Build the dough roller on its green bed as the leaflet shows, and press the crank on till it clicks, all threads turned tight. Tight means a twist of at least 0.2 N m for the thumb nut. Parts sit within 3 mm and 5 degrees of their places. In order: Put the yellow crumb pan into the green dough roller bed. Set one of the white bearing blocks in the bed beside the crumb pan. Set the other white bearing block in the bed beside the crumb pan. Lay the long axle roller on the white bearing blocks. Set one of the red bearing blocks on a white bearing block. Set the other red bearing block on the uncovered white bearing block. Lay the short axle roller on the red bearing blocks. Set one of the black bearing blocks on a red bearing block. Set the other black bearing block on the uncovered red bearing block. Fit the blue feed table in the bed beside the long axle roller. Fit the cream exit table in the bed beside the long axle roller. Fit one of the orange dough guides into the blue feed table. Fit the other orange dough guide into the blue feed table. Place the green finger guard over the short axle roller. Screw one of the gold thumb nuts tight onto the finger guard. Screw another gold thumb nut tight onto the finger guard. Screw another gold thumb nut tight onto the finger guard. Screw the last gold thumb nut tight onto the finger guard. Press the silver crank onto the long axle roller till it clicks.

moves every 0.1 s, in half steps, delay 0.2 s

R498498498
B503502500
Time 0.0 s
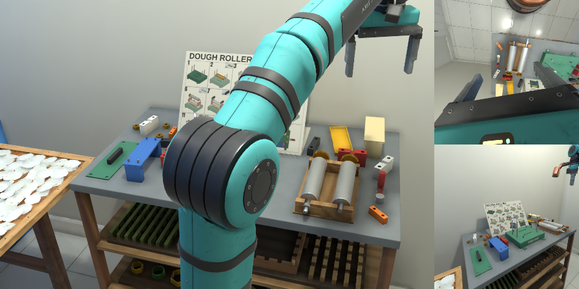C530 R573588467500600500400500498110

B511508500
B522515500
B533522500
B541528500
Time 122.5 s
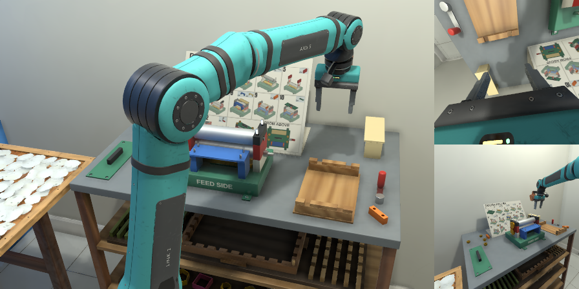C530 R575641532503599511405500531074

R623556549488500502500
R608564543490500501500
R581570531492500502500
R551566521494500502500
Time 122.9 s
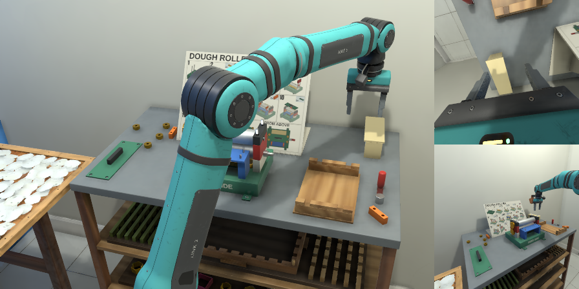C530 R598652541501600502405500531074

R524552509
R507532502
hold
R497502499
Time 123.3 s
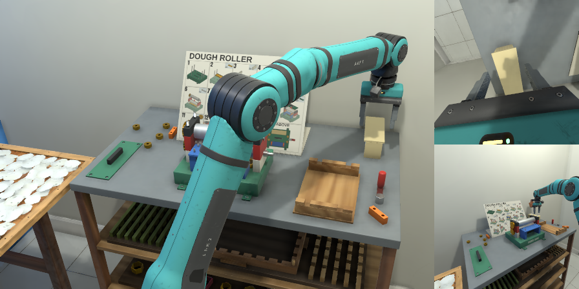C530 R605663544500600499405500531074

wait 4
R497496497
hold
hold
R497496499
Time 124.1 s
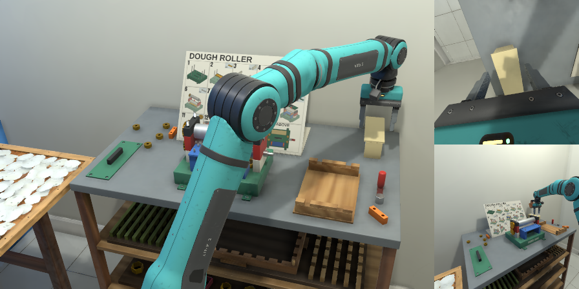C530 R605664544500600500405500531074

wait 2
R497514499
R496530501
R496536501
R497530499
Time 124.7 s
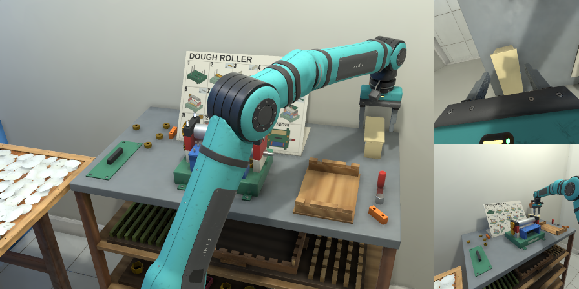C530 R605666544500600500405500531074

hold
R499506498
hold
R497496499502500499471
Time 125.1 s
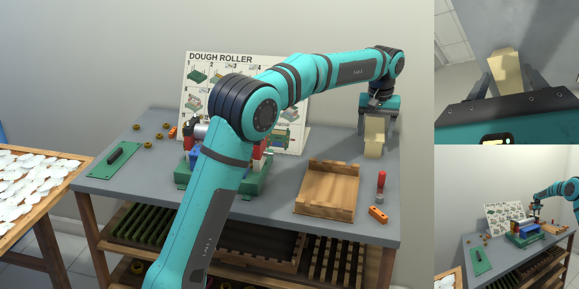C530 R605671544500600500405500531074

hold
hold
hold
hold
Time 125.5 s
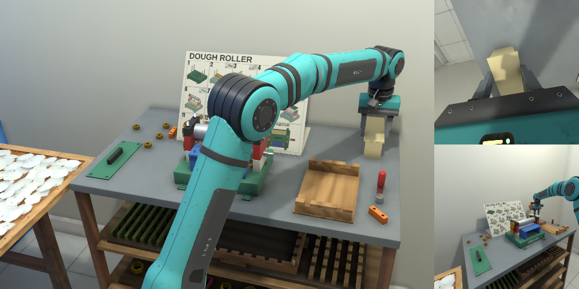C530 R605671544500600500405500531057

hold
R499480498
R497458497500498500500
R484424490500492500500
R469396481500484500500
R447382470500474500500
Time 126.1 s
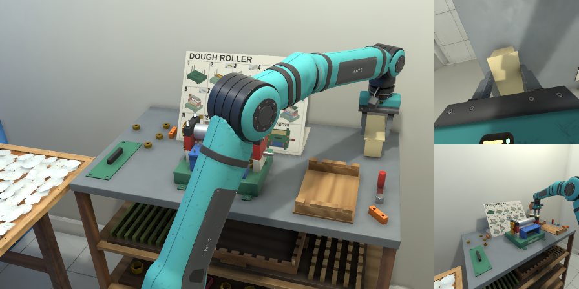C530 R604665544500600500404500529057

R431382461501468502500
R419394458501462504500
R412402457501456504500
R406410459500452504500
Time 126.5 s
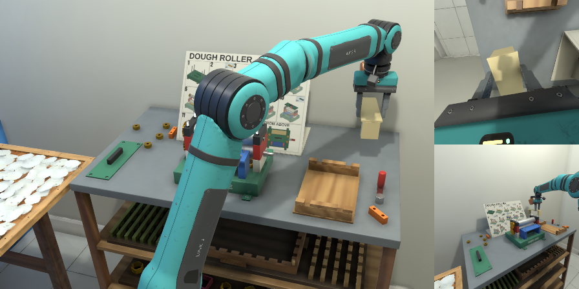C530 R595646539499600500401499513057

R401416462500452504500
R396422466500450504500
R393428473499448506500
R389432483499446506500
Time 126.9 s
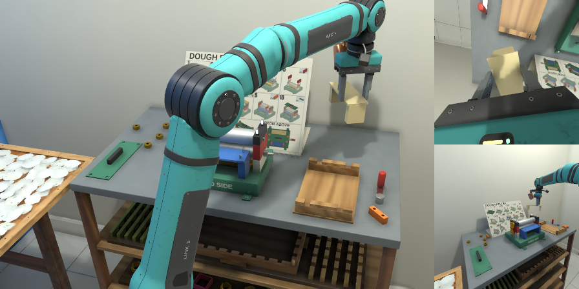C530 R577630532497600499402497482057

R387438493498448506500
R385444506498448504500
R383450518498448504500
R382456529498448503500
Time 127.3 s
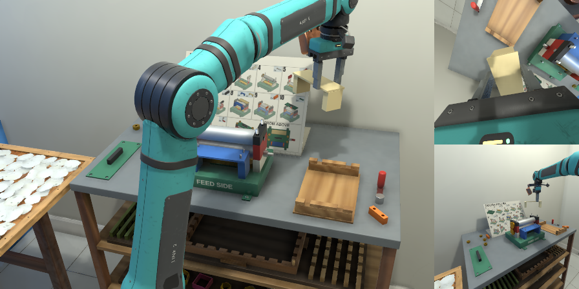C530 R557618529495600497413494450057

R381462540496448505500
R379468541497450503500
R376478540498454504500
R373502524498456504500
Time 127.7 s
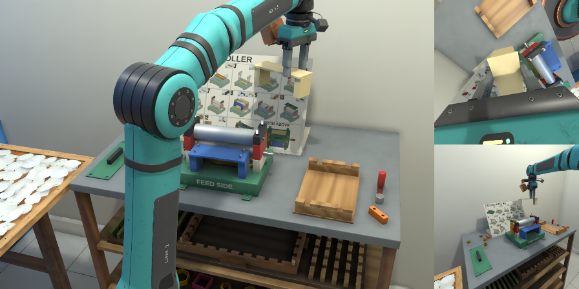C530 R535611535495600493435491424057

R380532511498460504500
R409576499497466502500
R442612491499474503500
R473638488499484503500
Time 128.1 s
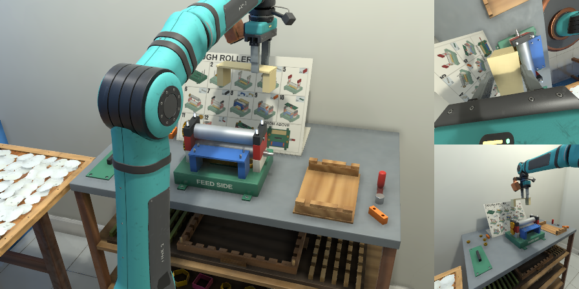C530 R513613539496599490459489410057

R487640488
R495624491
R495602493
R495570493
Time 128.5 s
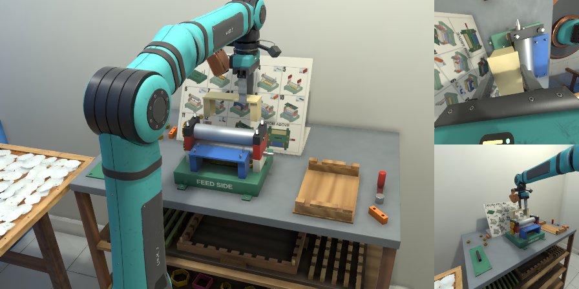C530 R508638538496599488467488406057

R496544495
R499520496
hold
hold
